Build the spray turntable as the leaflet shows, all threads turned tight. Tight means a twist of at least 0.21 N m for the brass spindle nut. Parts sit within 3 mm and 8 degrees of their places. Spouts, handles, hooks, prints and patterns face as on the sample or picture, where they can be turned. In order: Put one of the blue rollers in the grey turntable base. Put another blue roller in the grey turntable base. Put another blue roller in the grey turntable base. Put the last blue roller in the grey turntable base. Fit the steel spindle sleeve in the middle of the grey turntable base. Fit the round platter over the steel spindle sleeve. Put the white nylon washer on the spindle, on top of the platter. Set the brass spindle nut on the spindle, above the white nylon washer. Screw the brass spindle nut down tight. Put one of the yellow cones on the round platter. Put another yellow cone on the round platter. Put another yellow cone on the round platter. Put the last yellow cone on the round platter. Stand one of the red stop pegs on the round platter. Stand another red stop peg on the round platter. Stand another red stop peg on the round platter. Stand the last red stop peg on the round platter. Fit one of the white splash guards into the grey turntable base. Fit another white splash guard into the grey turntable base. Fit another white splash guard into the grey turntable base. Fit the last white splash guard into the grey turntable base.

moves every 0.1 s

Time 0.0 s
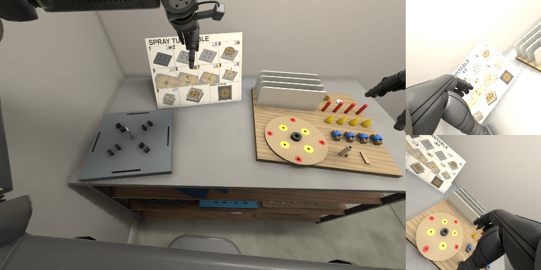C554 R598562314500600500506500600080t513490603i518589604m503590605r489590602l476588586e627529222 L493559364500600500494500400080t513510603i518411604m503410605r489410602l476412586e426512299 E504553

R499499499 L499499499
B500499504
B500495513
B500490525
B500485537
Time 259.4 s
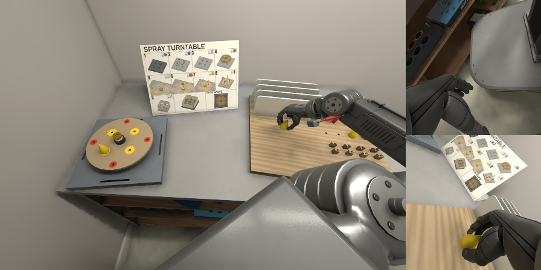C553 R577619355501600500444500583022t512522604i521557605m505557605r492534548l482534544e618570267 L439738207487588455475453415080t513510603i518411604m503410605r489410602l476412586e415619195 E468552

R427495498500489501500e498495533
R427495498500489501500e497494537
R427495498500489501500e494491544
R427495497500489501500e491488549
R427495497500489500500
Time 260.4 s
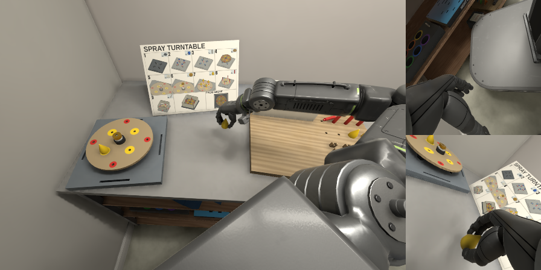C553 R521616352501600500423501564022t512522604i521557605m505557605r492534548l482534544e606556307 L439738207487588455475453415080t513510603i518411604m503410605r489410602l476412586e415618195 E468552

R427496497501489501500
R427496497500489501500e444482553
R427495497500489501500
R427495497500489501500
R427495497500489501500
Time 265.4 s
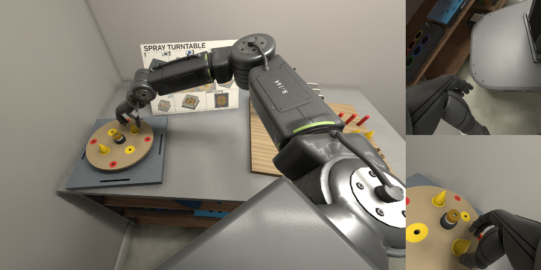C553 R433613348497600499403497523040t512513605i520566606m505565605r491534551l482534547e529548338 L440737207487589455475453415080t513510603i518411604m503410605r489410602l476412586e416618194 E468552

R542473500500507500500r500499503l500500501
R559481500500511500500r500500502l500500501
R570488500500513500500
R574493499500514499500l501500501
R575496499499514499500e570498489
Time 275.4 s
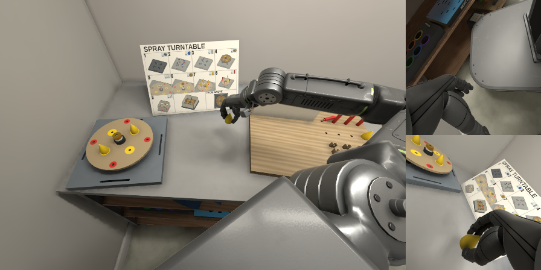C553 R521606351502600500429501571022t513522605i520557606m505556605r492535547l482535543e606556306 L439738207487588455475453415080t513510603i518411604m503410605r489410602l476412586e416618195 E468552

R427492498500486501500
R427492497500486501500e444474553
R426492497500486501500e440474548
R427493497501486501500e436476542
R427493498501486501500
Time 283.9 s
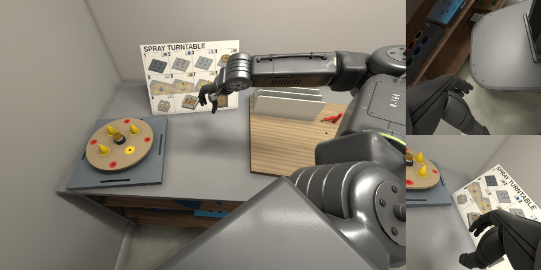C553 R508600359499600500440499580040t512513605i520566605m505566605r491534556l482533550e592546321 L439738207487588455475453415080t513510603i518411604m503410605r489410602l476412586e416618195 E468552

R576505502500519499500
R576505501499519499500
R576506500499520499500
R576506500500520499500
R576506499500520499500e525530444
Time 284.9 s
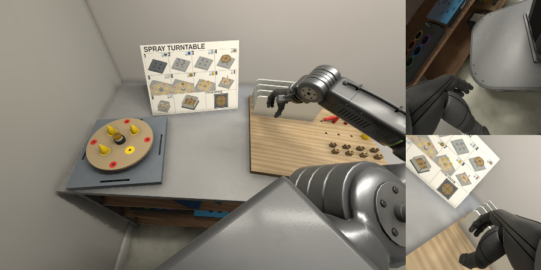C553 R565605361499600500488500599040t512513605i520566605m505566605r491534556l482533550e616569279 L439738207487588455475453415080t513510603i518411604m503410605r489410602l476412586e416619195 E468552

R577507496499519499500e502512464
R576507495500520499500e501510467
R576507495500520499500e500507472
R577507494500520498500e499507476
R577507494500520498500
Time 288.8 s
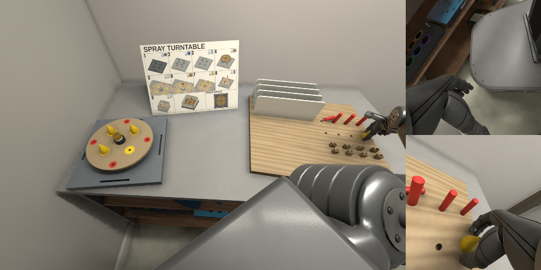C553 R668631353500600500572500570040t512513605i520566605m505566605r491534556l482533550e615577273 L439738207487588455475453415080t513510603i518411604m503410605r489410602l476412586e415619195 E468552

hold
R499499499t500507500i500494500m500494500
Rt500511500i500489500m500489500
Rt501505499i500498500m500498500l500500499
Rt500502500i500499500m500499500l500499500
Ri500496500m500496500
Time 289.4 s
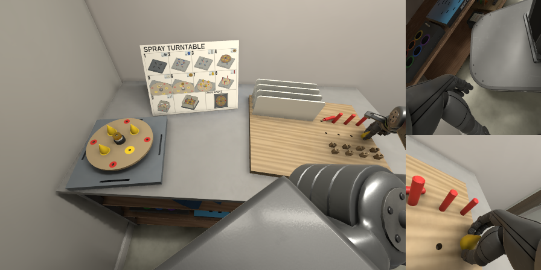C553 R668631353500600500572500570027t512520605i520560605m505560605r491534556l482533550e615577272 L439738207487588455475453415080t513510603i518411604m503410605r489410602l476412586e415619195 E468552

Rt500505499i500496499m500496499r500500499
Rt501510498i499495499m500495499r500500497l500500498
Rt501511497l501500498
R499495500t501509498i499496499m500496499l501500498
R499489500r500500498l501501498
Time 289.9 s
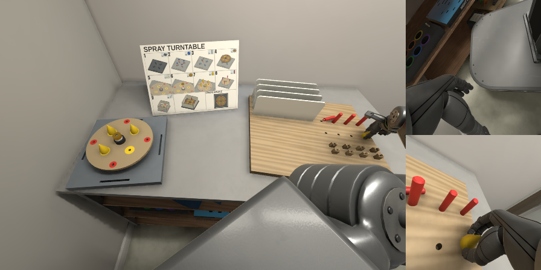C553 R668631353500600500572500569022t513522604i520557605m505557605r491534553l483532548e615577272 L439738207487588455475453415080t513510603i518411604m503410605r489410602l476412586e415619195 E468552

R492484500500498500500i500495499m500495498r500500498
R479482501500494500500t500508498r500500498l500500498
R462482501500488500500e501502479
R447484502500483500500m500496499r500500498l500500498
R436486502500480500500
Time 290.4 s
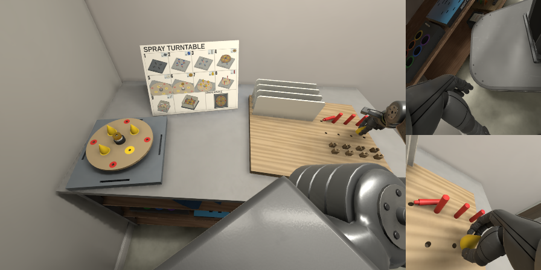C553 R656624354501600500562500578022t512522604i520556605m505556605r492534550l482533545e616577266 L439738207487588455475453415080t513510603i518411604m503410605r489410602l476412586e415619195 E468552

R430489502500478501500
R427491502500478501500i499496499r500501498l500501498
R426492501500477501500e499502484
R426493501500477501500e499501487
R426493500500477501500e499502491
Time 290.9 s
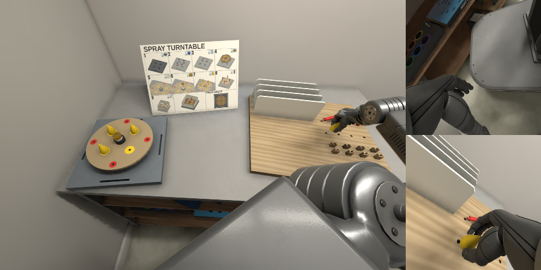C553 R627621355501600500535500594022t512522604i520557605m505557605r492535548l482534543e616577258 L439738207487588455475453415080t513510603i518411604m503410605r489410602l476412586e415618195 E468552

R426494499500477501500e499500495
R426495498500477501500r500501499l500501500e500499498
R426495498500477501500e500500503
R426495498500477501500e501498507
R426495497499478501500e502497512
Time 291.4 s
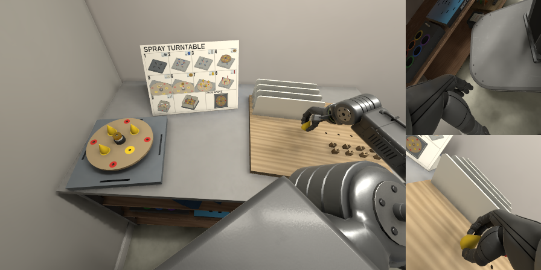C553 R601619354501600500507500600022t512522604i520557605m505557605r492536547l481535543e616577258 L439738207487588455475453415080t513510603i518411604m503410605r489410602l476412586e415619195 E468552

R426495496499478501500e502497516
R426496495500477501500e501498520
R426496495500477501500e502496524
R426496495500477501500e501494530
R426496494500477501500e500492536
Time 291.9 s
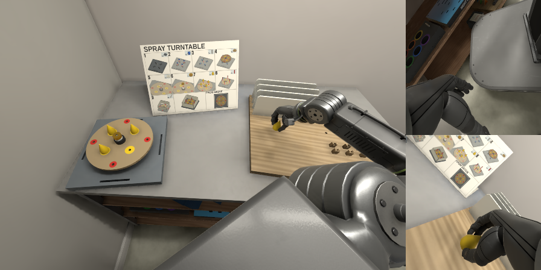C553 R568617352501600500473500596022t512522604i520557605m505557605r492536547l481535543e616575266 L439738207487588455475453415080t513510603i518411604m503410605r489410602l476412586e415619195 E468552

R426496493500477501500e499490540
R427496493500478501500
R427496492500478500500e495474555
R427496492500478500500e491464562
R427496490500477500500e484457567
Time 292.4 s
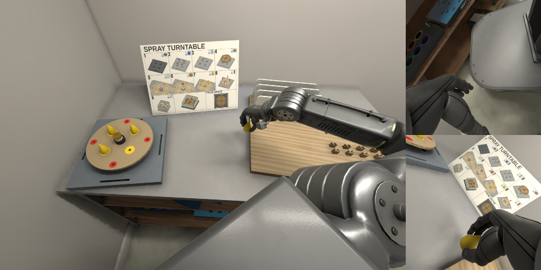C553 R539616349501600500446500584022t512522604i520557605m505557605r492536547l481535543e615567286 L439738207487588455475453415080t513510603i518411604m503410605r489410602l476412586e416619195 E468552

R426497489499477501500e476462568
R425497488499477501500
R426497488499478501500
R427497488500478501500
R427496487500478501500
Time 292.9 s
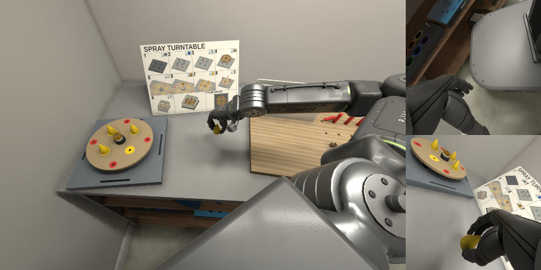C553 R510615344501600500422501563022t512522604i520557605m505557605r492536547l481535543e602554312 L439738207487588455475453415080t513510603i518411604m503410605r489410602l476412586e416618195 E468552

R427496487500478501500
R427496486500478501500
R427496485500478501500
R427496485500478501500
R427496484500478501500e430487531
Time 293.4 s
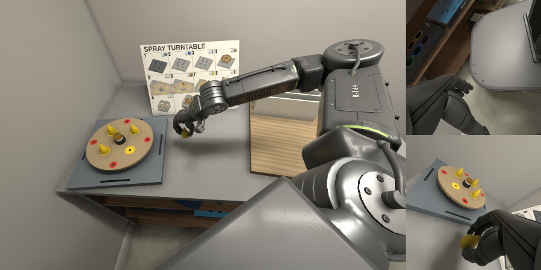C553 R481613338501600500407501537022t512522604i520557605m505557605r492536547l481535543e577548331 L440738207487588455475453415080t513510603i518411604m503410605r489410602l476412586e416618195 E468552

R427496484500478501500e428488525
R428495484500479501500e428488519
R428495484501479501500
R429495483501479501500
R429495482500479501500
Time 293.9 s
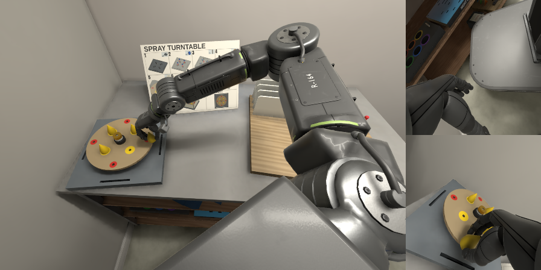C553 R455612332501600500401501510022t512522604i520557605m505557605r492536547l481535543e548544339 L440738207487588455475453415080t513510603i518411604m503410605r489410602l476412586e416618195 E468552

R435496483500481501500
R444496485500484502500
R460497489500488502500e463506496
R478498494
hold
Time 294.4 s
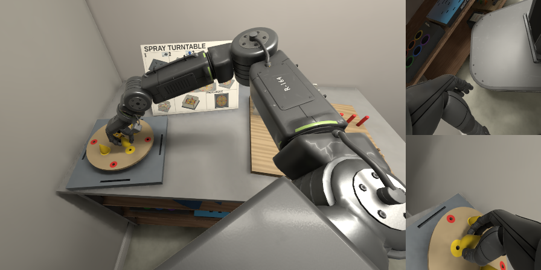C553 R435611327501600500401501489022t512522604i520557605m505557605r492536547l481535543e529546338 L440738207487589455475453415080t513510603i518411604m503410605r489410602l476412586e416618195 E468552

hold
R500499499
hold
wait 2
R502500500
hold
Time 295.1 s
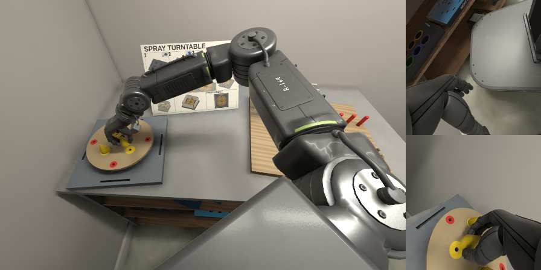C553 R434611327500600500401500489022t512522604i520557605m505557605r492536547l481535543e528546338 L440738207487589455475453415080t513510603i518411604m503410605r489410602l476412586e416618195 E468552

hold
hold
R502508499501500500500
R503516499
R503520499
R503518499
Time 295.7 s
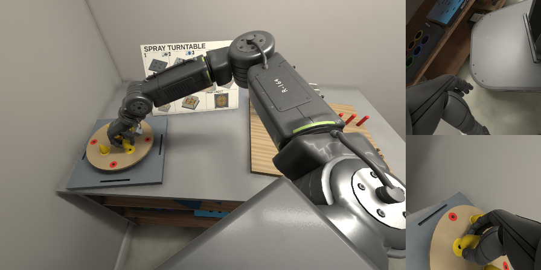C553 R435615327500600500401500489022t512522604i520557605m505557605r492536547l481535543e528548338 L440738207487589455475453415080t513510603i518411604m503410605r489410602l476412586e416618195 E468552

R501513500
R500510500
R500508500
R501507499
R502505499
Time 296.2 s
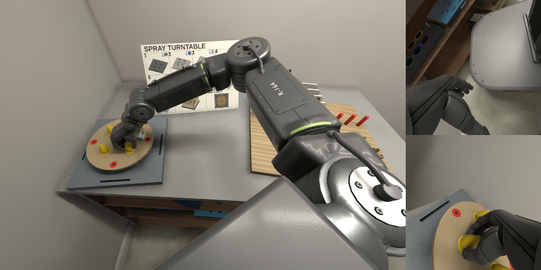C553 R435620327500600500401500489022t512522604i520557605m505557605r492536547l481535543e527550338 L440738207487589455475453415080t513510603i518411604m503410605r489410602l476412586e416618195 E468552

Rt500507499m500495498r500501500
hold
hold
hold
hold
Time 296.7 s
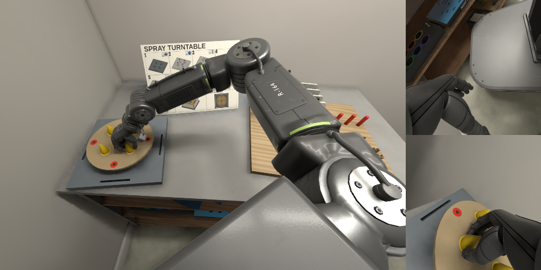C553 R435621327500600500401500489022t512521605i520556605m505556605r492536547l482535543e527551338 L440738207487589455475453415080t513510603i518411604m503410605r489410602l476412586e416618195 E468552

Rt500504499i500498500m500498499
Rt501500500i500500501m500499500
Rt500499500i500501500m500501500
R501499500t500498500i500502500m500502500
R501498500t500498500i500502499m500502500
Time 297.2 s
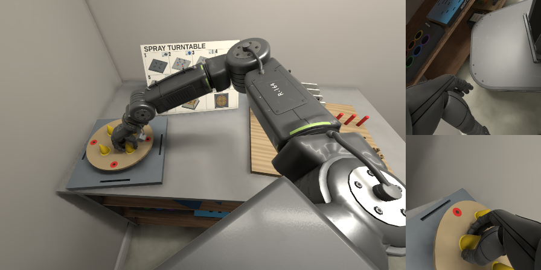C553 R435621327500600500401500489025t512520605i520558605m505558605r492536547l482535543e527551338 L440738207487589455475453415080t513510603i518411604m503410605r489410602l476412586e416618195 E468552

R501496499t500497500i500503500m500503500
R501488499t500495500i500504500m500505500r500498502l500499502
R501478499i500504500r500499502l501498503e504487500
R502469500r500498505l501498505e506483500
R506465500500501500500r500500504e509480500
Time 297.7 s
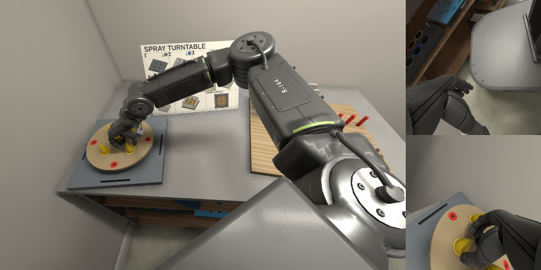C553 R435614327500600500401500489036t512515605i520563605m505563605r492534551l482533547e528548338 L440738207487589455475453415080t513510603i518411604m503410605r489410602l476412586e416619195 E468552

R522465503500505500500r500499502l500500503e525477501
R540468507500510500500r500500502e542476501
R557474511500515500500l500500501e558479500
R567479513500517500500r500500502l500500501e568486497
R572484514499519500500r500500502e572491492
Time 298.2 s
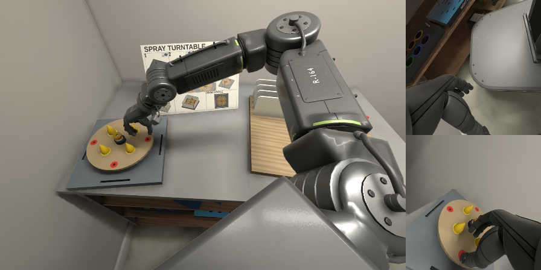C553 R450603330500600501400500503036t512515605i520563605m505564605r492534554l482533549e545539338 L440738207487589455475453415080t513510603i518411604m503410605r489410602l476412586e416619195 E468552

R574488514499519500500
R574491513499520500500
R574492513500520499500
R574493513500520499500
R574493514500519499500
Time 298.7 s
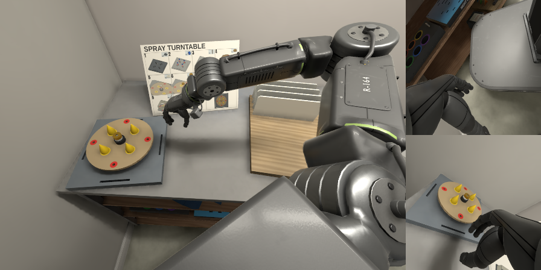C553 R483598338499600501405499532036t512514605i520563605m505564605r492534555l482533550e576541331 L440738207487588455475453415080t513510603i518411604m503410605r489410602l476412586e416618195 E468552

R575494514499519499500
R575495514499520499500
R575496514499520499500
R574496513500520499500
R574497513500520499500
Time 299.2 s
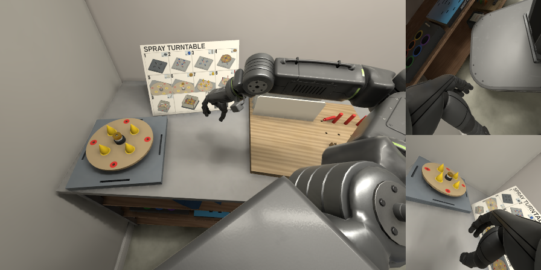C553 R509596344499600500416499554036t512514605i520563605m505564605r492534555l482533550e602552312 L439738207487588455475453415080t513510603i518411604m503410605r489410602l476412586e416618195 E468552

R575497514500520499500e536537441
R575497514500520499500e528535443
R575498513500519499500e521535445
R574498513499519499500e515530450
R575498514499520499500e512520454
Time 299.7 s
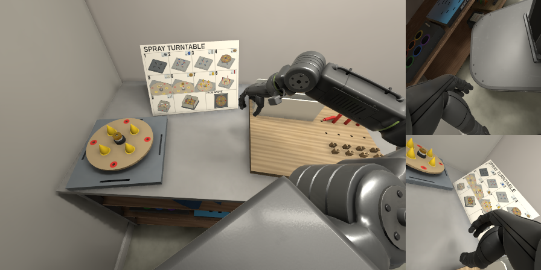C553 R539595351499600500434499575036t512514605i520563605m505564605r492534555l482533550e614566290 L439738207487588455475453415080t513510603i518411604m503410605r489410602l476412586e416618195 E468552

R575498514500520499500e509510459
R575499514500520499500e509500462
R575499514500520499500e508495466
R576500514500520499500e505495473
R576500514500520498500e503499478
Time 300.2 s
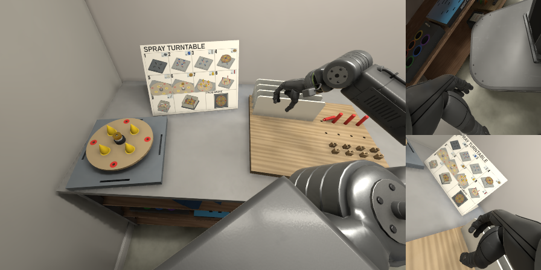C553 R572595358499600500459500591036t512514605i520563605m505564605r492534555l482533550e617568275 L439738207487588455475453415080t513510603i518411604m503410605r489410602l476412586e416619195 E468552

R576501514500520498500e502501483
R575502514500520499500e501501488
R575504514500521499500e500502494
R575505514500520499500e500500498
R575507514500520499500e500499502
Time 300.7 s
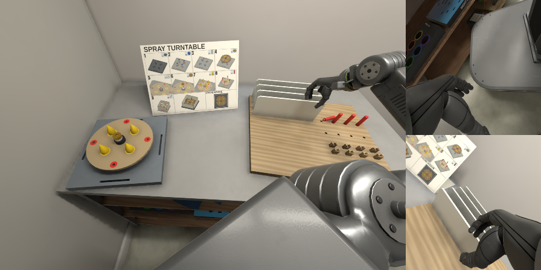C553 R601596364499600500486500599036t512514605i520563605m505564605r492534555l482533550e618568270 L439738207487588455475453415080t513510603i518411604m503410605r489410602l476412586e416619195 E468552

R574509514500520499500e500498506
R574511514500520499500e499499510
R573514514500520499500
R572518514500520498500
R569525513500519498500
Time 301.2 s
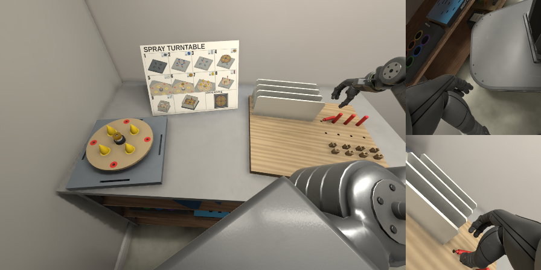C553 R631602371498600499513501599036t512514605i520563605m505564605r492534555l482533550e617568275 L439738207487588455475453415080t513510603i518411604m503410605r489410602l476412586e416619195 E468552

R563532511501517498500
R548536508501513498500
R531535505501509498500
R517525502
hold
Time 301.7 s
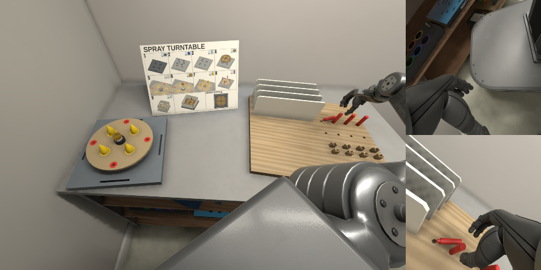C553 R646615374499600500527500596036t512514605i520563605m505564605r492534555l482533550e616568282 L439738207487588455475453415080t513510603i518411604m503410605r489410602l476412586e415619195 E468552

R503504499
hold
hold
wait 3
R498499499
hold
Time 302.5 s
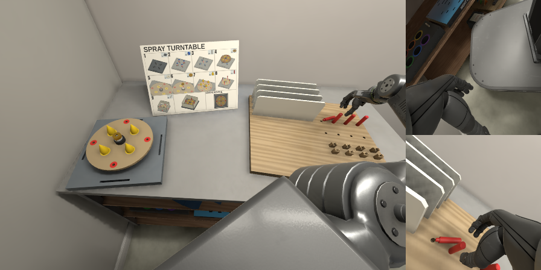C553 R646616374500600500527500596036t512514605i520563605m505564605r492534555l482533550e616568282 L439738207487588455475453415080t513510603i518411604m503410605r489410602l476412586e416619195 E468552

hold
hold
R499506500t501504500i500498500m500498500e499505502
R499514500i500499500m500499500
R499520500t501508499i499497500m500497500r500500499l501500499
R499523499t500501500i499500500m500499500r500499500l501500500
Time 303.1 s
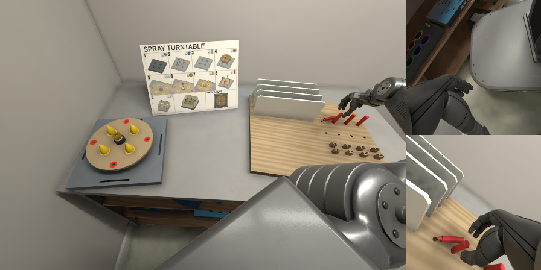C553 R646619374500600500527500596030t513519605i520562605m505562605r492534555l482533550e615569282 L439738207487588455475453415080t513510603i518411604m503410605r489410602l476412586e415618195 E468552

R499521499t500504499i500498500m500498500
R499519499t500499500r500500501l500500501
R499512499t500502500i500499500
Rt500498500i500499500
hold
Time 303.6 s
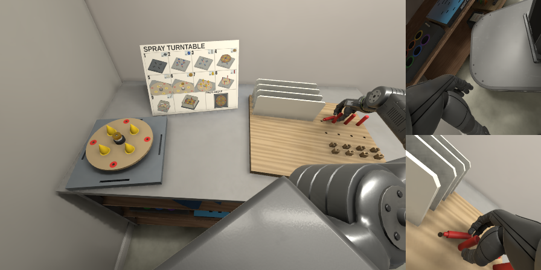C553 R646626374500600500527500596026t513521604i520560605m505560605r492534556l482533550e615571283 L439738207487588455475453415080t513510603i518411604m503410605r489410602l476412586e415618195 E468552

hold
hold
Rt500502500i500498500m500498500
Rt500507500i500493500m500492500
Rm500493500
Rt500504499i500498499m500498499r500500499l500500499
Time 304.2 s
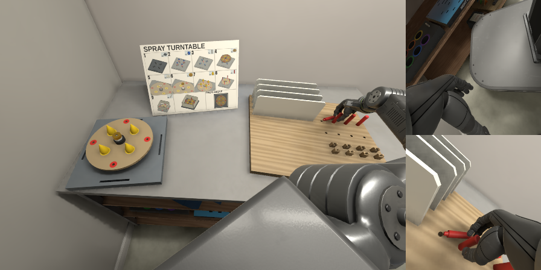C553 R646626374500600500527500596017t513524604i520554605m505554605r492534556l482533550e615571283 L439738207487588455475453415080t513510603i518411604m503410605r489410602l476412586e415618195 E468552

Rt500499500i500499500m500499500l500500499
Rt500502501i500497501m500496501l500499500
Rt500502501i500497501m500496501l500500501
Rt500504500i500495500m500496500r500500501
Rt500502499i500498499
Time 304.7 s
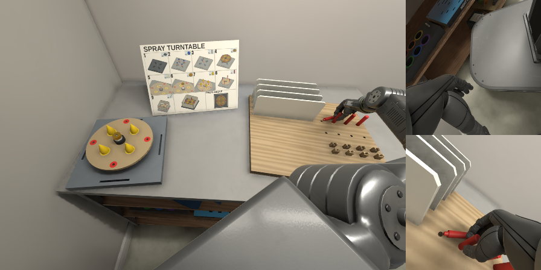C553 R646626374500600500527500596010t513527605i520550606m505550606r492534555l482533550e615571283 L439738207487588455475453415080t513510603i518411604m503410605r489410602l476412586e415618195 E468552

Rt500506498i499496498m500496498r500500499l500500499
R500498499t500508498i499496499r500500497l501500498
R500493499
R499485499r500500498l501500498
R497473499500499500500r500500498l500500498
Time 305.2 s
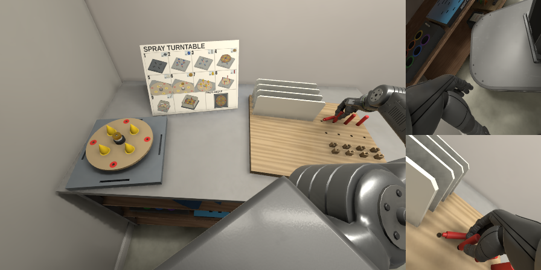C553 R646625374500600500527500596008t513529604i520549605m505549605r492534553l483533548e615570283 L439738207487588455475453415080t513510603i518411604m503410605r489410602l476412586e415618195 E468552

R492462498500498500500t501506498r500500498l500500498
R482452496500496500500r500500498l500500498
R470446493500494500500e505493484
R458447491500492500500r500501498l500501498e504496481
R449452489500490500500e503499482
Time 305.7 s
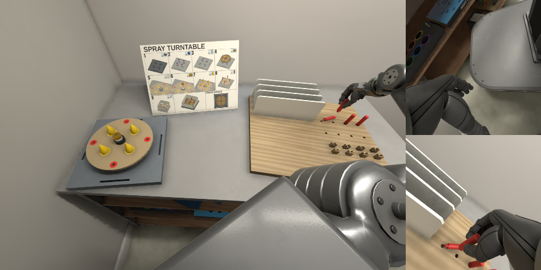C553 R638607373500600500522500598008t513529604i520549605m505549605r492534550l482533545e617567277 L439738207487588455475453415080t513510603i518411604m503410605r489410602l476412586e415619195 E468552

R441460488500488500500
R436466487500486500500
R433472487500486500500r499501499l500501499
R431476487499485501500e503489492
R430481488499485501500
